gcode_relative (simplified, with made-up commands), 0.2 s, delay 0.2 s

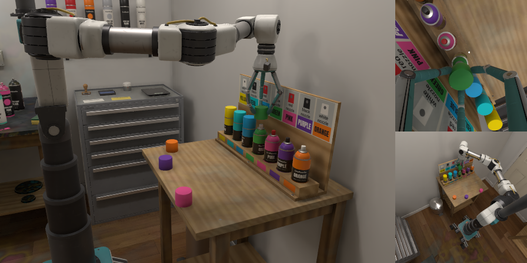R 705 -210 1060, 0 0 -100, -49 87 0, 44, tips 0 -28 199, 24 14 199, -25 15 199. Base. Camera 50 -1131 1364, 38 87 -33, 92 -40 1

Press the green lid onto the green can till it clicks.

G91 G1 X0.0 Y0.0 Z0.0 A0.0 B0.0 C0.0 S29.2
